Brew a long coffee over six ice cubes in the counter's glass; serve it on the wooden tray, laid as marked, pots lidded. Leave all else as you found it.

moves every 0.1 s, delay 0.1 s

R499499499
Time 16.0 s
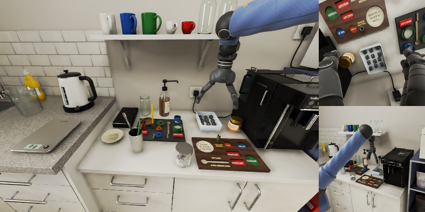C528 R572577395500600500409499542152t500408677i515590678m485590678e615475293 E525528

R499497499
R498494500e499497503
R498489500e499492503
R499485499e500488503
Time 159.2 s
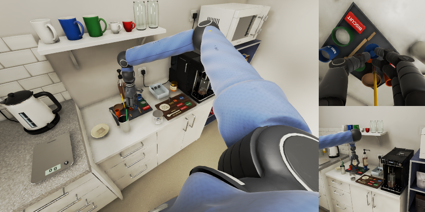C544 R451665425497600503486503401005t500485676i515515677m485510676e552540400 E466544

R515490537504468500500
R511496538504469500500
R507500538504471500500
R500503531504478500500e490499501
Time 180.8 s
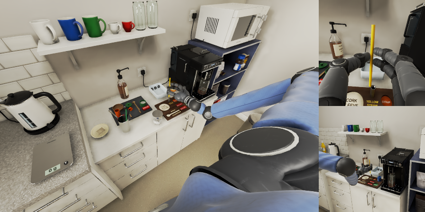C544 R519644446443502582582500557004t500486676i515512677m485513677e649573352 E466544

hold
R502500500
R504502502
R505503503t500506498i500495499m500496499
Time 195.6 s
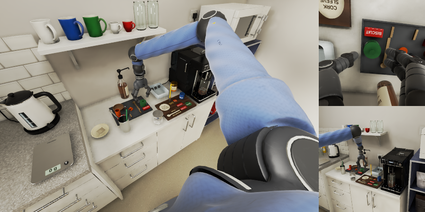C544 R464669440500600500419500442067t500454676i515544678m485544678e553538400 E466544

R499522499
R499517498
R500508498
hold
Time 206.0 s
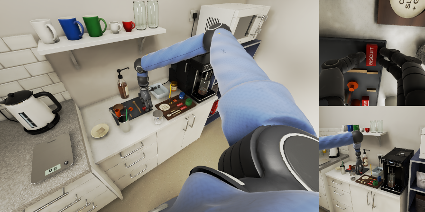C544 R471682429500600500554500416026t500477674i515525677m485526676e563546400 E466544

Rt500495502i500503501m500503501
Rt500499501i500500501m500500501
Rt500502500i500498500m500498500
hold
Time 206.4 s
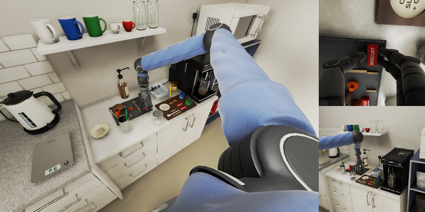C544 R471681429500600500554500416029t500475675i515526678m485526677e563546400 E466544

Rt500500502i500498501m500499501
Rt500496502i500501501m500501501
Rt500499500i500499500m500499500
R499497499t500506499i500495499m500495499
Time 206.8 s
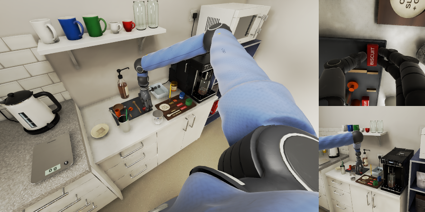C544 R471681429500600500554500416029t500474677i515525678m485526678e563546400 E466544

R500489499t500507498
R503480498i500496499
R512476497i500495499m500496499
R523477496e522489495
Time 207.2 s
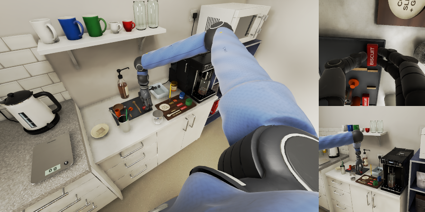C544 R472676429500600500554500416024t500477676i515523678m485524678e567543399 E466544

R537481495m500496499e534491492
R549483494t500505499e546494488
R557488493e555498484
R561490494
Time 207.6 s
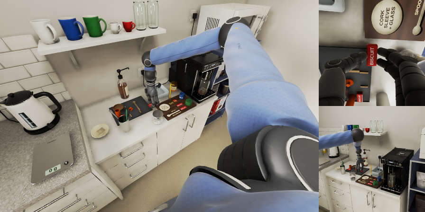C544 R489669427499600500554501416023t500477676i515522678m485523678e587539393 E466544

R561492495
R559493496
R559495501e547506477
R557498506e541506478
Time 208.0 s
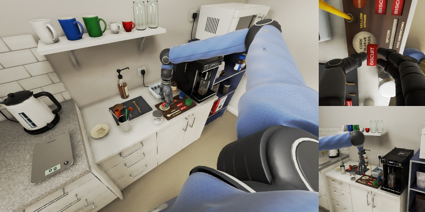C544 R516666426499600500554501416023t500477676i515522678m485523678e610542383 E466544

R550500514500499499500
R541502521
R529506526
R519510527
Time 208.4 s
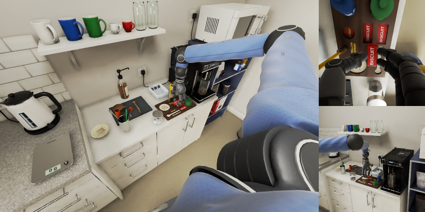C544 R536668434499600500555500416023t500477676i515522678m485523678e620545378 E466544

R510514519
R504514509e493503505
R500508501e494502504
R499501499e497500502
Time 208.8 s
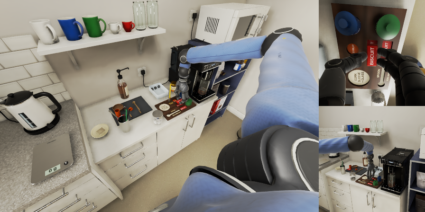C544 R540674441500600500555500416023t500477676i515522678m485523678e618546379 E466544

hold
hold
R500506499500501500500e498509502
R500512500500502500500e499517502
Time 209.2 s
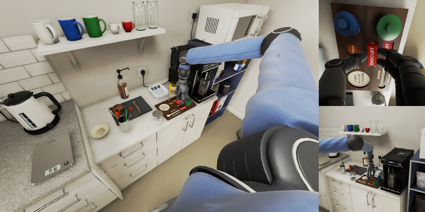C544 R540675442500600500555500416023t500477676i515522678m485523678e618547380 E466544

R500513500e499513502
R500510499
hold
R499500498
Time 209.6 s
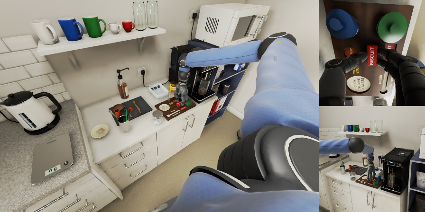C544 R540681442500600500553500415023t500477676i515522678m485523678e617551380 E466544

hold
hold
Rt500503499i500497499m500497499
Rt500501500i500499500m500499500
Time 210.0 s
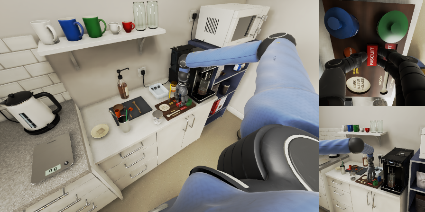C544 R540681442500600500553500415023t500477676i515522678m485523678e617551380 E466544

Rt500499500i500501500m500501500
Rt500498500i500502500m500502500
Rt500497500i500503500m500503500
hold
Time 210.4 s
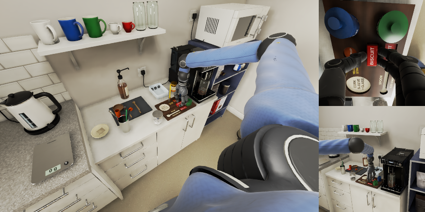C544 R540681442500600500553500415026t500476676i515524678m485525678e617551380 E466544

Rt500498500i500502500
Rt500498500i500502500
R500497498t500498500i500502500
R500488498i500502500
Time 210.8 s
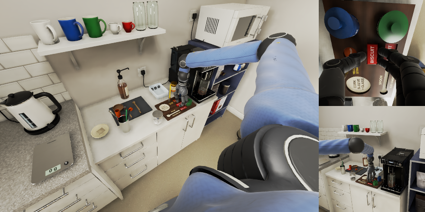C544 R540681442500600500553500415030t500473676i515526678m485526678e618551380 E466544

R498478496501501500500m500499500
R494474486501502500500m500499500
R488474475502503500500m500500501
R475477469503503500500m500501500
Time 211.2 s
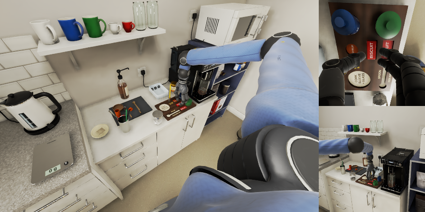C544 R538672438500600502552501414032t500472676i515527678m485526678e622549377 E466544

R462480468503504500500e490492506
R450485475502504499500e472489517
R443489485501504500500e460489523
R439492493500504500500
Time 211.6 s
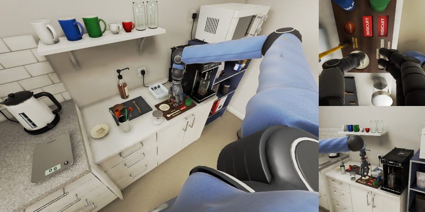C544 R520664427500600506547505412032t500472676i515527678m485527678e611544383 E466544

R438494497500504500500
R438497499500504501500
R437497501500504501500e444495521
R438497501500504501500e441496519
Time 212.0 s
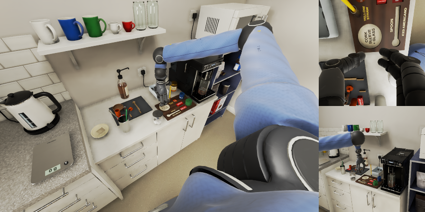C544 R494663426500600506541505409032t500472676i515527678m485527678e587541393 E466544

R437497501499503501500e442499516
R437500501499503501500e442501513
R438501499499504501500
R439502498499503500500
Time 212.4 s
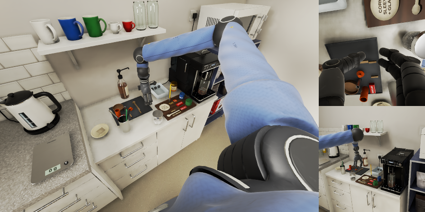C544 R467663427500600504536504407032t500472676i515527678m485527678e561540399 E466544

R440504496498503501500
R446509496498503501500
R457513496499502501500
R473515497499501501500e473513501
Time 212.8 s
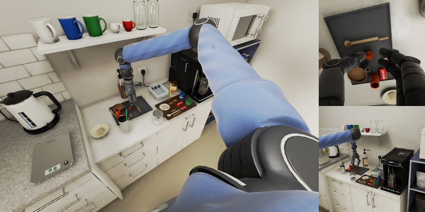C544 R443666426501600501532500405032t500472676i515527678m485527678e539544401 E466544

R488516497e483510500
R498510498e493506500
R500503498e498505500
Re499502500
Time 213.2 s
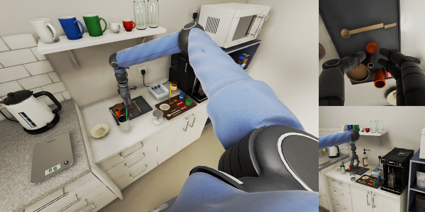C544 R438672425500600500531500405032t500472676i515527678m485527678e535546401 E466544

hold
R500499499t500502500i500497500m500497500
R501505499i500498500m500498500
R502511499i500497500m500498500
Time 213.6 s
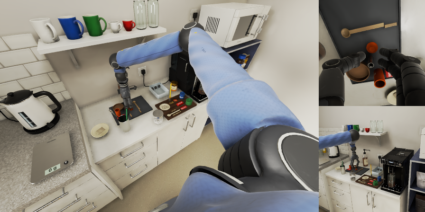C544 R437672425500600500531500405030t500473676i515526678m485526678e535546401 E466544

R502513498t500502500m500499500
R501512498t500499500i500501500m500501500
R500506499t500502500i500498500m500498500
R499501499t500500501i500499500m500499500
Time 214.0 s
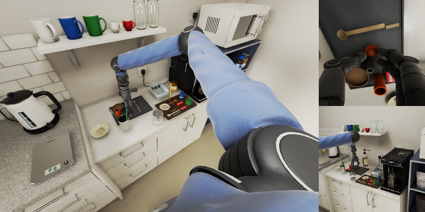C544 R438678425500600500531500405028t500474676i515525678m485525678e535549401 E466544

Ri500499500
Rt500499500
Rt500505500i500496500m500496500
Rt500506500i500495500m500490500
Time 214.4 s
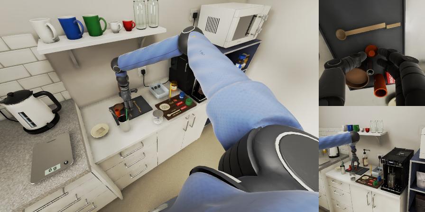C544 R438678425500600500531500405026t500475677i515524678m485524678e535550401 E466544

Rm500496500
Rt500506500i500495500m500495500
Ri500495500m500497500
Rt500501500i500499500m500500501
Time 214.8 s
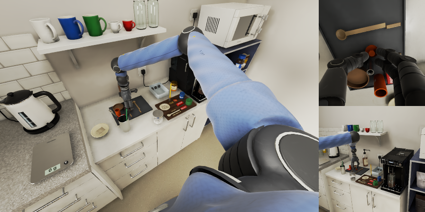C544 R438678425500600500531500405012t500482677i515518678m485517678e535550401 E466544

Rt500504498i500498499m500498499
Rt500506497i500496498m500496498
Rt500508497i500494498m500494498
hold
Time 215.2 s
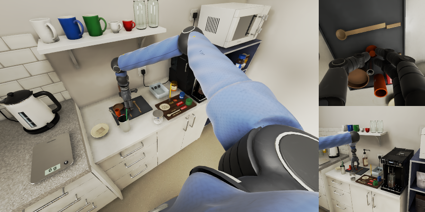C544 R438678425500600500531500405008t500485676i515517678m485514677e535550401 E466544

Rt500506498
Ri500493498
hold
R500497499500501500500m500499500
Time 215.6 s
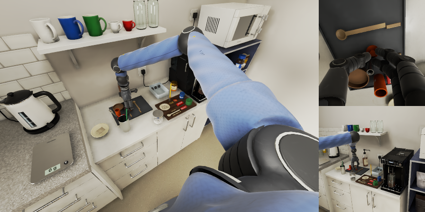C544 R438678425500600500531500405005t500486676i515517678m485510676e535550401 E466544

R501487498
R502476496500501500500
R503469490500503500500
R502467483500504500500t500504499m500501500
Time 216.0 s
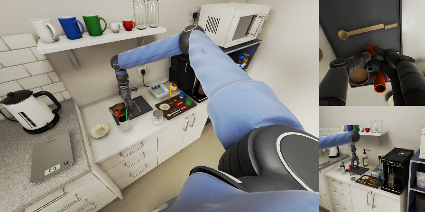C544 R439672424500600500529500404004t500486676i515517678m485509676e538545401 E466544

R489469475500505500500i500494498e494483498
R474472471500507499500e474475496
R459476470500508499500t500503499e460480495
R451480474500507499500i500495499e455489494
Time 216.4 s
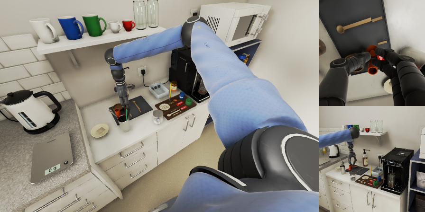C544 R431660414499600500520501402005t500486676i515517678m485510676e530537399 E466544

R455490486499506499500m500501501e456500494
R463498498499505500500t500502499e464507495
R476508503500504501500i500496498e475511497
R488513503t500501499m500501500
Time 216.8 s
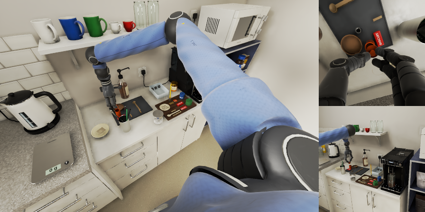C544 R414657410500600499512499401006t500485676i515517678m485511677e515538397 E466544

R496509501501501500500i500497499m500502500
Ri500496499m500501500
Rt500504499i500495499m500499500
Rt500506498i500493498m500497499
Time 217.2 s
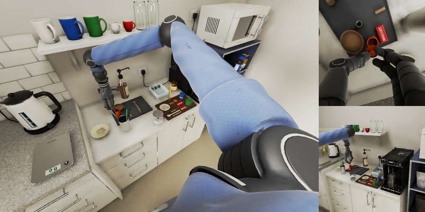C544 R412661410500600500510500401007t500485676i515516678m485512677e513539397 E466544

R501499499t500507498
R506500500t500506498
R512502500t500504499i500494498
R511507500t500503499i500495498m500501500
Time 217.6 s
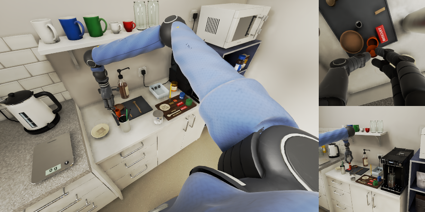C544 R414662411500600500510500401004t500486676i515516678m485510676e516540397 E466544

R507511499t500502500m500502501
R502512498t500501500i500496499
R500509498i500497499m500502501
Rt500501499m500502501
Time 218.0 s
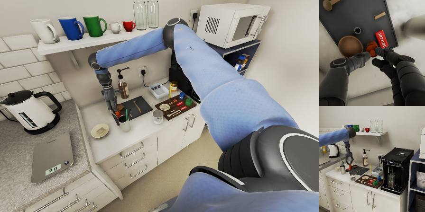C544 R416667411500600500510500401006t500485677i515516678m485511677e516543398 E466544

R500500499i500498499
hold
hold
Ri500498500
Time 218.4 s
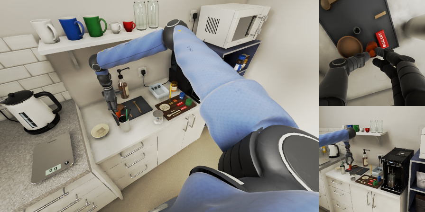C544 R416667411500600500510500401007t500484677i515516677m485513678e516543398 E466544

Rt500501500i500499500
Rt500499500i500501500
Rt500497500i500502500m500502500
Rt500496500i500504500m500504500
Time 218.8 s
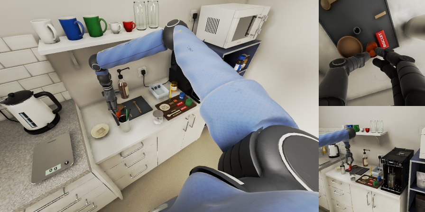C544 R416667411500600500510500401008t500484677i515516677m485513678e516543398 E466544

Rt500495500i500505501m500505500
Rt500496500i500507501m500506500
Rt500497500i500508501
R500497498i500508502m500503500
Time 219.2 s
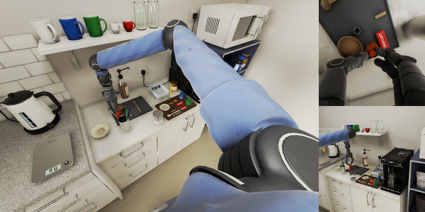C544 R416667411500600500510500401018t500478677i515520677m485519678e516543398 E466544

R500491498
R499486499i500503501
R499488499i500496500
hold
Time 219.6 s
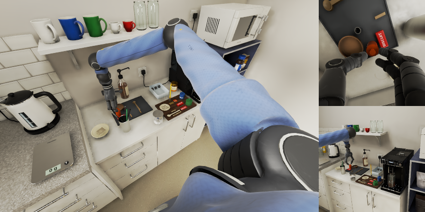C544 R416664411500600500510500401023t500477677i515526679m485521678e517541398 E466544

hold
R500499498i500498500
R500497498t500496500i500503500m500505500
R500490499t500487500i500512500m500513500
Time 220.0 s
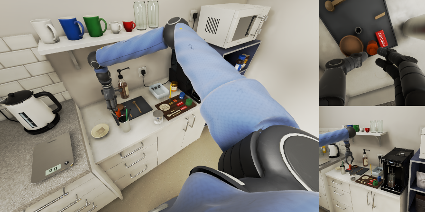C544 R416663411500600500510500401021t500477677i515522678m485521678e517541398 E466544

R500485499t500487500i500513500m500514501
hold
R500498499m500504500
hold
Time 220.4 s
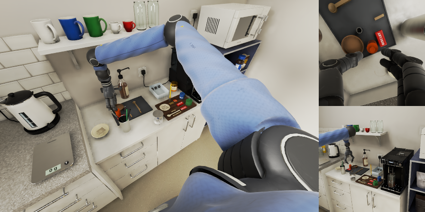C544 R416660411500600500510500401047t500464677i515534679m485534679e518539398 E466544

hold
hold
hold
R503504499
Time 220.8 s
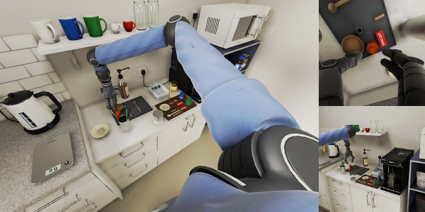C544 R417660411500600500510500401048t500464677i515535679m485534678e518539398 E466544

R506511499e502506501
R505520499
R502525499
R500524498
